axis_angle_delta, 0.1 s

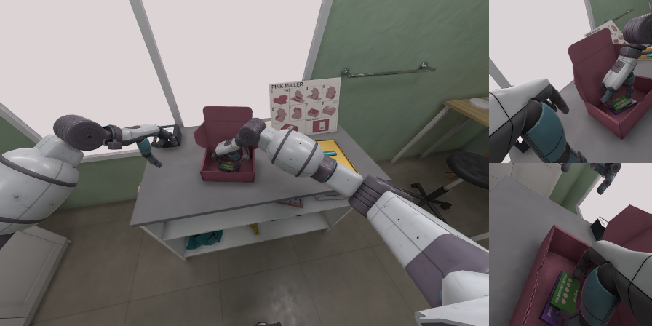R 731 -3 33, 9 -3 -100, 41 91 1, 42, tips 23 15 148, 23 98 143, 9 56 79. L 700 234 177, 4 -27 -96, -86 49 -17, 59, tips 21 -4 154, 21 -112 155, 9 -54 93. Base. Head -8 49. Camera 204 -11 635, 65 -9 -75, -14 -99 0

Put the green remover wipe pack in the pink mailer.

right position: 0.0 0.0 0.0; gripper: 2.7; thumb: 0.0 0.6 0.0; index: 0.1 -0.5 -0.1; middle: 0.0 0.0 0.0
left position: 0.0 0.0 0.0; gripper: 5.9; thumb: 0.0 0.0 0.0; index: 0.0 0.0 0.0; middle: 0.0 0.0 0.0
base: 0.0 0.0 0.0
